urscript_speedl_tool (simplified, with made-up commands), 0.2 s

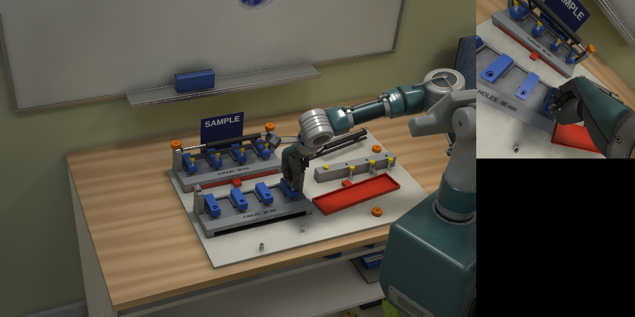R 193 1111 1381, 8 97 -21, -33 23 92, 3, tips 15 37 124, 24 58 125, 6 53 125, -10 41 61, -21 40 56. Camera 1197, 3 60 80, 100 -4 0

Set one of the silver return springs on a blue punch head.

speedl(in_tool([-0.007, -0.012, 0.008, -0.53, 0.14, -0.03]), a=5)
rq_move(255)
set_thumb([0.000, 0.000, 0.000])
set_index([0.000, 0.000, 0.000])
set_middle([0.000, 0.000, 0.000])
set_ring([0.000, 0.000, 0.000])
set_little([0.000, 0.000, 0.000])
